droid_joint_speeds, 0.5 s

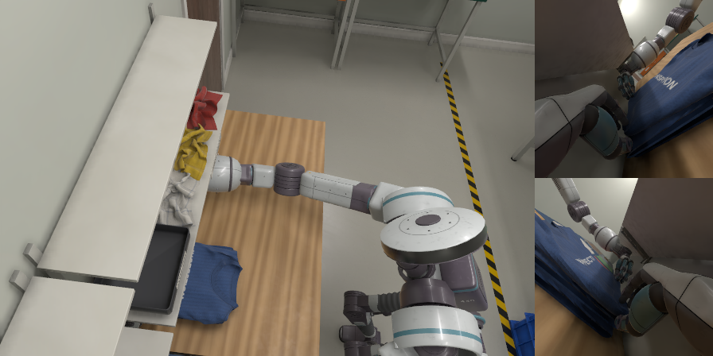R joints 101 26 -47 46 124 -73 -93, 975 -125 848, 24 57 -79, -6 82 57, 26, tips 21 35 153, 30 81 154, 6 81 154. L joints 102 30 -54 54 123 -64 -84, 976 120 851, 27 -49 -83, -4 85 -52, 26, tips 21 -35 153, 30 -81 154, 6 -82 154. Torso joints 291. Base. Camera 585 519 2194, 1 -59 -81, -99 -10 7

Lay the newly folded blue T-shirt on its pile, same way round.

[0.00, 0.02, 0.01, -0.01, 0.00, -0.03, -0.01, 0.70, 0.001, -0.009, 0.000, 0.000, 0.010, 0.000, 0.000, 0.009, 0.000, 0.02, 0.03, -0.04, -0.01, 0.05, -0.01, -0.03, 0.65, 0.001, 0.019, 0.002, 0.000, -0.009, 0.000, 0.000, -0.009, 0.000, 0.000, 0.000, 0.000, 0.000]
